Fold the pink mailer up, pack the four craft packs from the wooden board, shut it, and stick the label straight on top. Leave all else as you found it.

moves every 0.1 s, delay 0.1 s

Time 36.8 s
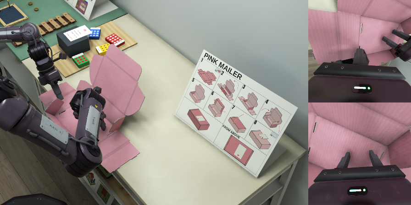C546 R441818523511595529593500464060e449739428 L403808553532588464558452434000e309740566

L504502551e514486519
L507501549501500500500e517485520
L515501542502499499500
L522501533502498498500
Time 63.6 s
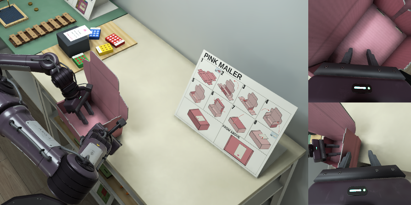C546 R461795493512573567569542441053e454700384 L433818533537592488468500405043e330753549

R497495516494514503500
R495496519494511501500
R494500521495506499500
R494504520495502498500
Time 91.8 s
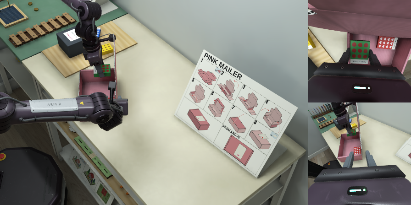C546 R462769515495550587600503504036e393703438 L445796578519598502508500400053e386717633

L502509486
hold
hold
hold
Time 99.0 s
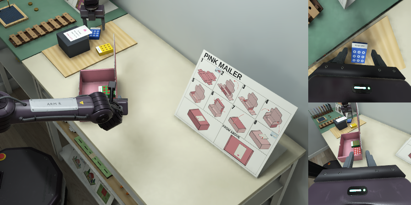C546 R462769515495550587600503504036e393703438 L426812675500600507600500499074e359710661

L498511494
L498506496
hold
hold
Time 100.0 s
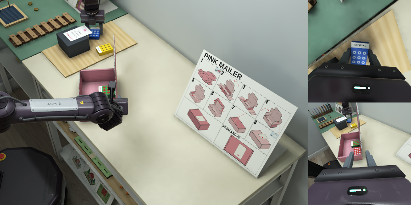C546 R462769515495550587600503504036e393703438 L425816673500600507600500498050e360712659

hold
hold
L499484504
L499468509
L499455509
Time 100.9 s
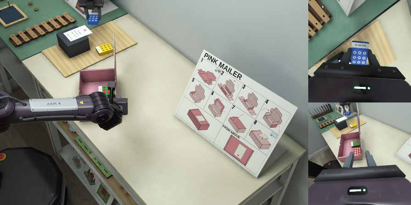C546 R462769515495550587600503504036e393703438 L426794675501600507600499495048e355703665

L509494463500518500500
L509502460500519500500
L508503461500518500500
L508504460500518500500
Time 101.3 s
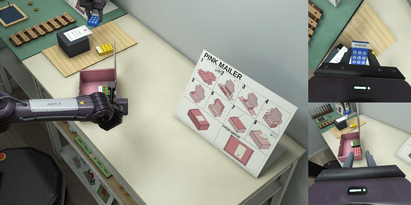C546 R462769515495550587600503504036e393703438 L430789660502600507595500470048e357702664

L508504461500519500500
L508503461500519500500
L508503461500519499500
L508503460500519499500
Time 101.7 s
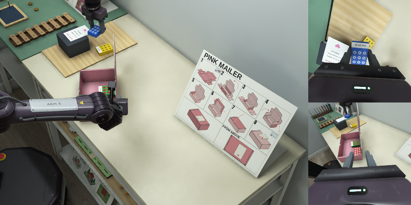C546 R462769515495550587600503504036e393703438 L434791643504600506583500444048e363705660

L507503460500518500500e520504486
L504503461500518500500
L500503461499519500500e517501488
L496502460499519500500e516499489
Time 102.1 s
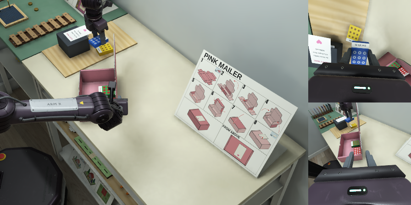C546 R462769515495550587600503504036e393703438 L438793626506600505564500423048e370707656

L494501461500518500500e515501488
L493502461500518500500e515502487
L492503460500519500500e517498486
L493502458500519500500e519498483
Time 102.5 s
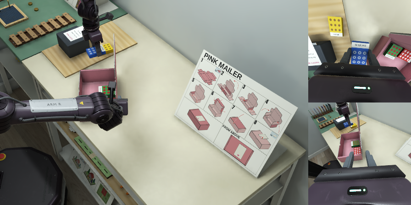C546 R462769515495550587600503504036e393703438 L436794609506600503539500408048e375707651

L493501456500518500500e519502480
L495501451500514500500e524499474
L496501447500510500500e526500468
L499500446500505500500e525503463
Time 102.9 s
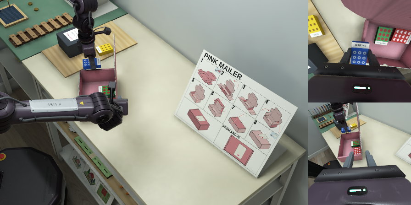C546 R462769515495550587600503504036e393703438 L433796589507600501514500401048e384707643

L501499446499502500500e525500459
L502499447e524496456
L502500449e520499454
L503507458
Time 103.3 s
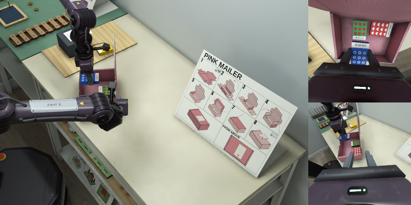C546 R462769515495550587600503504036e393703438 L434796568507600500509500400048e395706626

L504513471
L502509486
L500502498
hold
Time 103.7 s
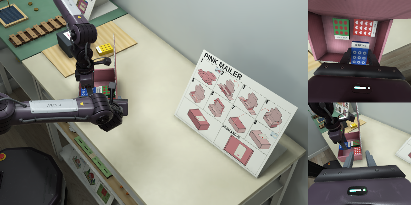C546 R462769514495550587600503504036e393703438 L436800551507600501509500400048e398709613

hold
hold
hold
hold
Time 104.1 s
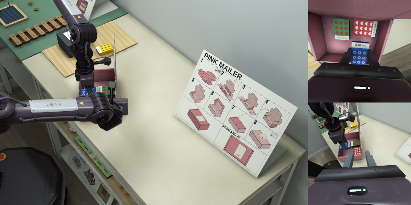C546 R462769515495550587600503504036e393703438 L436800551507600500509500400048e398709613

L499499502
hold
hold
hold
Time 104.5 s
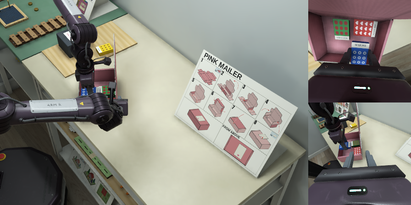C546 R462769515495550587600503504036e393703438 L436800551507600500509500400048e398709613

hold
L499515501
L500530501
L499534501
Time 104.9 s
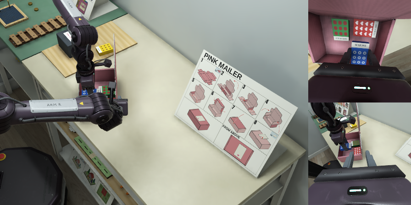C546 R462769515495550587600503504036e393703438 L436805551506600500509500400048e398710613

L499530501
L498523501
L498515501500500499511
L499507501
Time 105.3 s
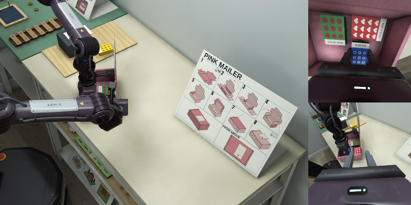C546 R462769515495550587600503504036e393703438 L437817551507600500509500400048e396716609

L499502501500500500500
hold
hold
hold
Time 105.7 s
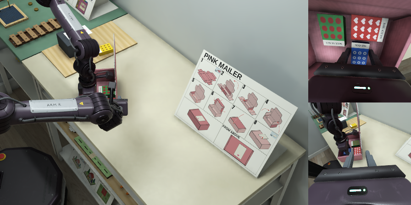C546 R462769515495550587600503504036e393703438 L437818551507600501509500400059e395717608

hold
hold
hold
L498483501e505490502
L497466501
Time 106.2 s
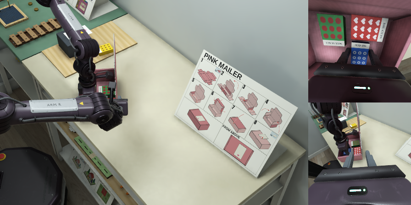C546 R462769515495550587600503504036e393703438 L436817552507600501509500400059e395717608

L495455503
L493454508
L496465524
L500480541
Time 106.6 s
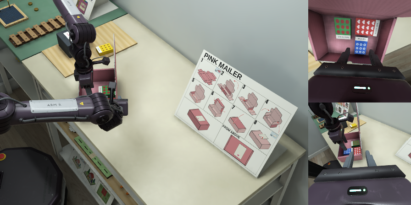C546 R462769514495550587600503504036e393703438 L435799554508600500509500400059e397709615

L503492550
L504498553e488490534
L504500553500501500500
L504500552500503500504
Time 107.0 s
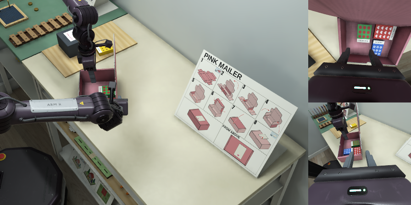C546 R462769515495550587600503504036e393703438 L436796576507600500509500400059e393705631

L503501548500509500500
L502502545500514500508
L501503538500516500500
L500503531500517500507
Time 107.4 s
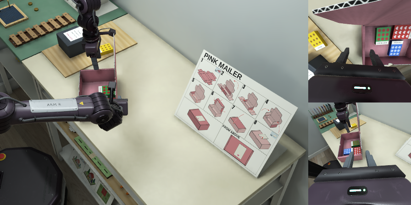C546 R462769515495550587600503504036e393703438 L438796596507600499493500400067e385702644

L500502527501518500500
L500502526501518500504
L500502525500518500500e495492507
L500502525500518500504
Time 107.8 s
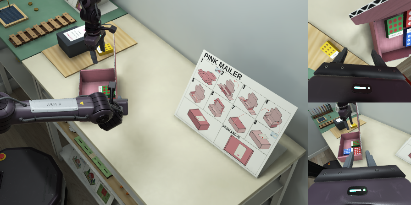C546 R462769515495550587600503504036e393703438 L438798606506600498470500405075e380700650

L500502526500518500500
L500502526500518500504
L501501525500518499500
L500502525500518499504
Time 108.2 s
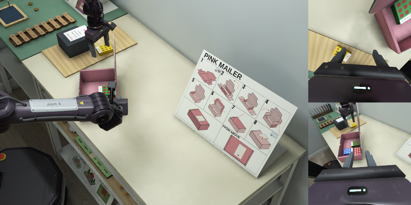C546 R462769515495550587600503504036e393703438 L439799619505600496442500419083e377697654

L499502525500518500500
L499502525500518500504
L500502525500518500500
L500503525500517500503
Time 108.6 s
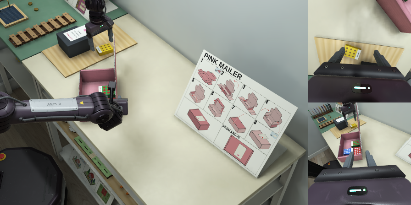C546 R462769515495550587600503504036e393703438 L439800630504600494422500438091e374695656

L500509522500515500500
L500514517501512500500
L499510509501507500500
L499502502500502499500
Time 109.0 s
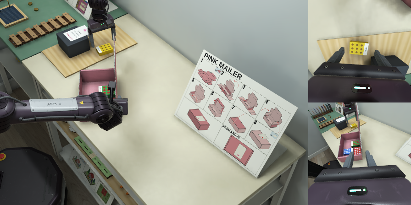C546 R462769515495550587600503504036e393703438 L440804639503600494411500454094e375696656

hold
hold
hold
hold
L499500499
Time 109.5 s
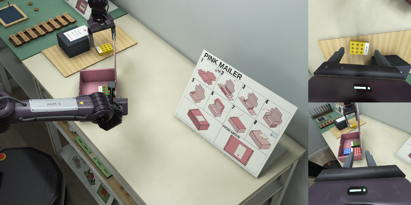C546 R462769515495550587600503504036e393703438 L440805639503600494410500456094e374696656

hold
hold
L499499499
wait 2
L499508500
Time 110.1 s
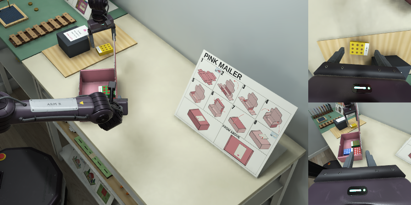C546 R462769515495550587600503504036e393703438 L440805639503600494410500456094e375696656

L499517500
L498519500e511508490
L499516500e508507491
L499513500
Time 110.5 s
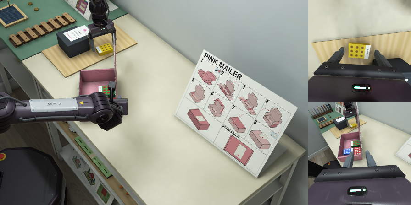C546 R462769515495550587600503504036e393703438 L440812639503600494410500456094e376699654

L498512500
L499507500
hold
hold
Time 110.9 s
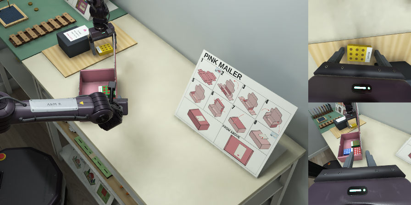C546 R462769515495550587600503504036e393703438 L440817639503600494410500456094e378702652

L498498499500500500460
hold
L499499500
hold
hold
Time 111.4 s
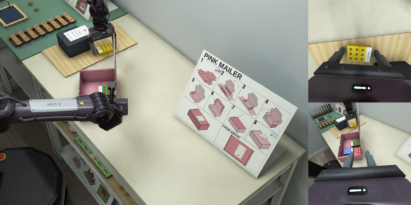C546 R462769515495550587600503504036e393703438 L440816639503600494410500456093e378701652

hold
hold
hold
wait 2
L499484500
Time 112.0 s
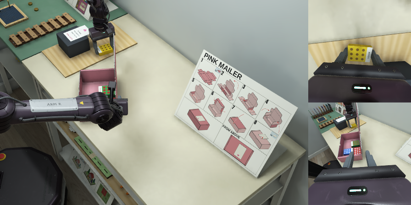C546 R462769515495550587600503504036e393703438 L440816639503600494410500456068e378702652

L499469499500499500500
L499462493500495500500
L498464486500491500500
L498474480500487500500
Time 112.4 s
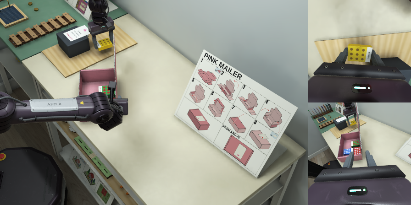C546 R462769515495550587600503504036e393703438 L440806638504600494412500453068e375697655

L499485476500484501500
L499491473500483501500e507501494
L499492473500482500500e508500494
L498492474500482500500e507501494
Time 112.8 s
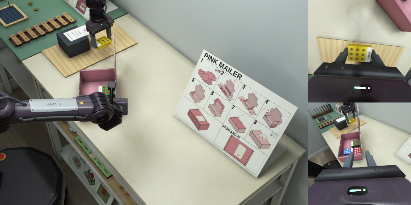C546 R462769515495550587600503504036e393703438 L440798628505600495425500434068e375695656

L497492474500483500500e508503493
L496493474500483500500e509503492
L495495474500482500500
L494497474500482500500
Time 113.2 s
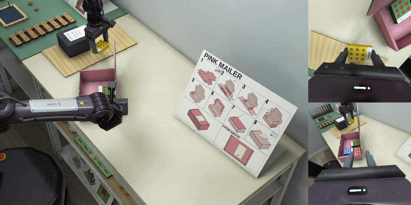C546 R462769515495550587600503504036e393703438 L439795617506600497445500416068e377695654

L492498475499483500500
L490499475499483500500
L489501475500482500500
L489502475500482500500
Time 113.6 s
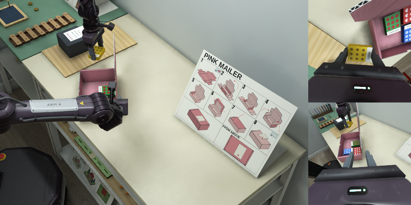C546 R462769515495550587600503504036e393703438 L436794605507600498470500405068e379698652

L488502474500483500500
L488502469500483500500
L489501463500483500500e516508479
L492501457500488500500e520507473
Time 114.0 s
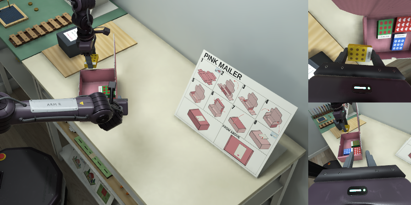C546 R462769515495550587600503504036e393703438 L432795593507600500496500400068e382702647

L496501453500494500500
L500508461500497500500
L503512473
L502509487
